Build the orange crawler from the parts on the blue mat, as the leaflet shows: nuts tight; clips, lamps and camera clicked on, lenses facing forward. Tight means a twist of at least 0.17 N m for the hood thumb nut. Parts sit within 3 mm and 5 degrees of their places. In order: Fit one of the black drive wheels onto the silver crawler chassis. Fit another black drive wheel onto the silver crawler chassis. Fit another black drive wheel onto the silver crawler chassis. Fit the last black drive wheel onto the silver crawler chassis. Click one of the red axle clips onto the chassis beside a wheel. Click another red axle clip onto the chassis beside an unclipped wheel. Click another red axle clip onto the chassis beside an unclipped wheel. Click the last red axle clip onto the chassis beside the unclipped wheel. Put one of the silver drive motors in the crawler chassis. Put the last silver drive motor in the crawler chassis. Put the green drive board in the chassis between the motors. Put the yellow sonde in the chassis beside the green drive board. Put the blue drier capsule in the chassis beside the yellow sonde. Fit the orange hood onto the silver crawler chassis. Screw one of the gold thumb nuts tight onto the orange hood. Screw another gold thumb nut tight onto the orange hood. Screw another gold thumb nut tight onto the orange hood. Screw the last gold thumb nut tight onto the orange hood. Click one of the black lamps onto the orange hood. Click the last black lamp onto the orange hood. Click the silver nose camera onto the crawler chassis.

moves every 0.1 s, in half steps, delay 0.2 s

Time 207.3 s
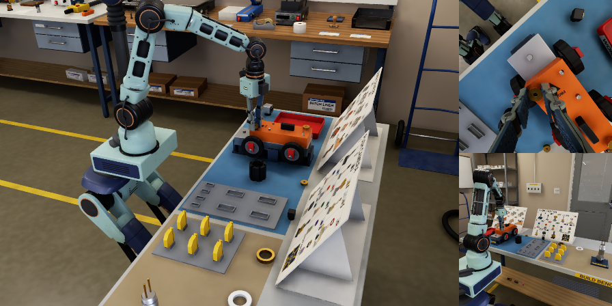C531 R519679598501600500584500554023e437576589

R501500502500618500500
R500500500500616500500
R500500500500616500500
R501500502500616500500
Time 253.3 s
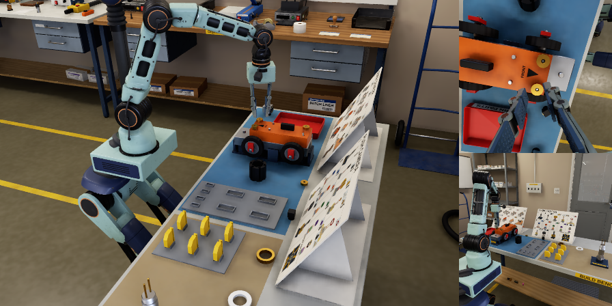C531 R526671607500600501403501477031e443579590

R538486429500402500500
R538494429500404500500e532522455
R538508429500402500500e534526450
R538524429500404500504
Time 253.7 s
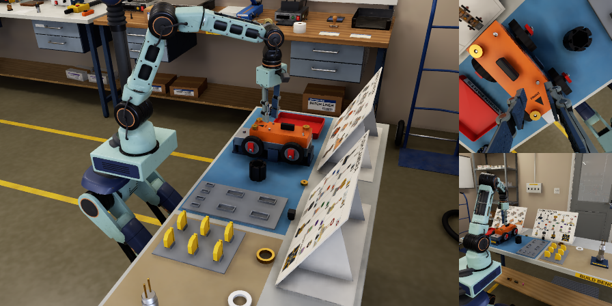C531 R535668592500600501442500419036e449582582

R539534431500404500500
R537538431499404498500
R538540429501404497500
R537544431501406497500
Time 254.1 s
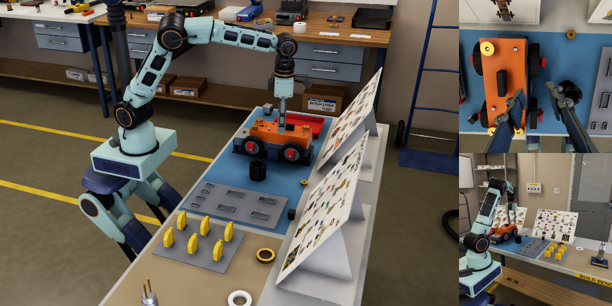C531 R542672579499600501501501400040e456588574

R537556431499408498500
R535566436499412498500
R534572439499416498500e531560449
R531570442499422498500
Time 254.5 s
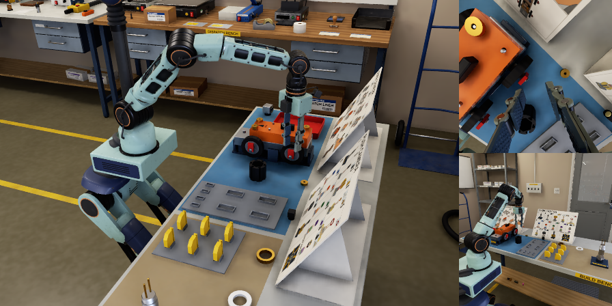C531 R552684562499600500573501431040e466601560

R525558454499436498500
R517542467499454498500
R509520484499476498500
hold
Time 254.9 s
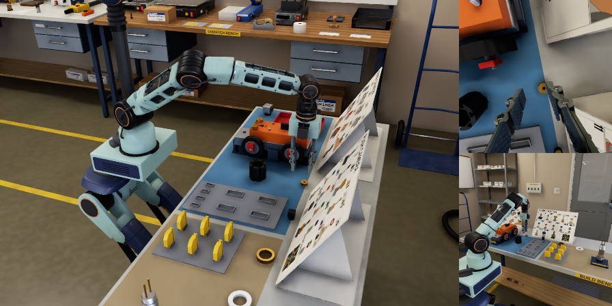C531 R558698551499600500597501477040e471612553

R501500502
hold
R500500500
hold
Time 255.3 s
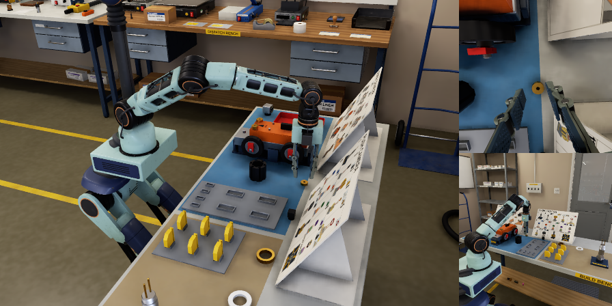C531 R558700550500600500599500484040e471613552

hold
hold
R501498502
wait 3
R502518495
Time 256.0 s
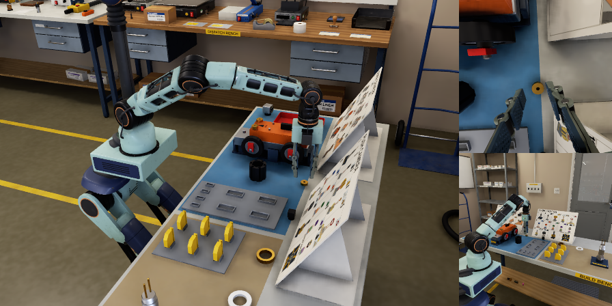C531 R558700550500600500599500484040e471613552

R504534490
R503538492
R503530497
R500518500
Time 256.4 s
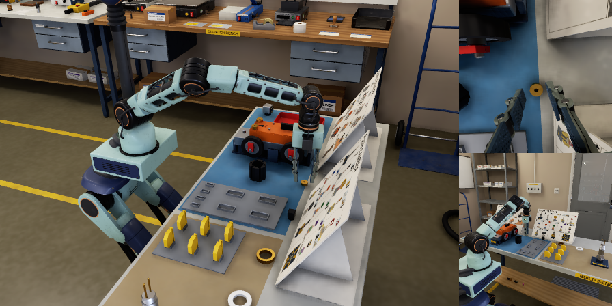C531 R559705549500600500599500484040e473615551

hold
hold
hold
R500500500500500500460
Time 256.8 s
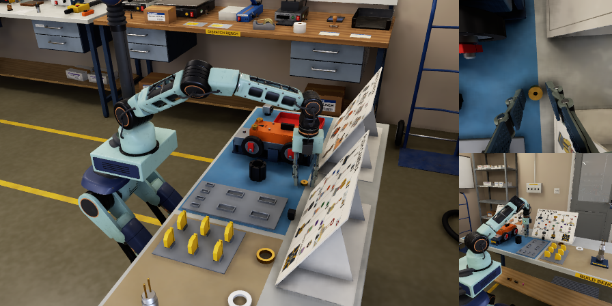C531 R559708549500600500599500484040e473616551

hold
hold
hold
hold
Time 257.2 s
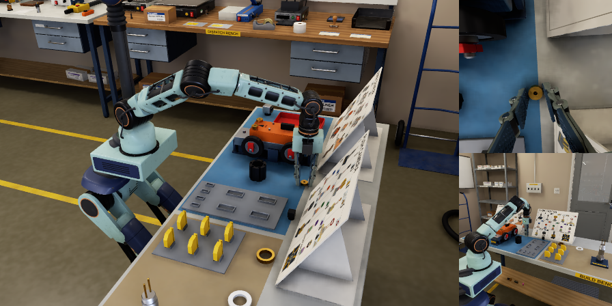C531 R559708549500600500599500484024e473616551

hold
hold
hold
R500468506500490500500
R499438518500474500500
